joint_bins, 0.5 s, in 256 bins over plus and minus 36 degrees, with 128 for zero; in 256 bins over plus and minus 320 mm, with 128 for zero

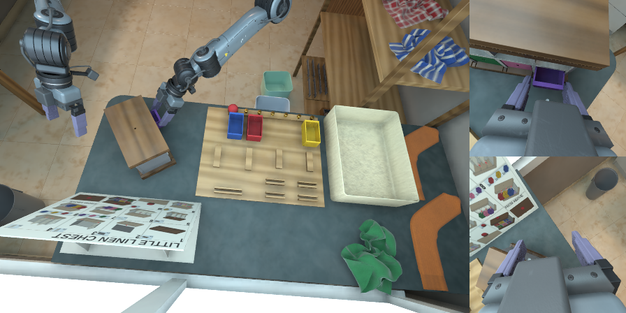R joints -21 26 -5 125 18 -84 40, 385 -375 220, 36 -31 -88, -65 -76 0, 94. L joints 9 12 -66 85 -17 -35 15, 291 -150 60, 20 -61 -77, -95 -32 0, 66. Torso joints 580. Base. Camera 792 -10 796, -36 14 -92, 20 98 7

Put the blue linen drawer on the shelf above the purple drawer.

128 128 129 128 128 128 128 255 128 137 133 129 122 135 129 178 128 128 128 128
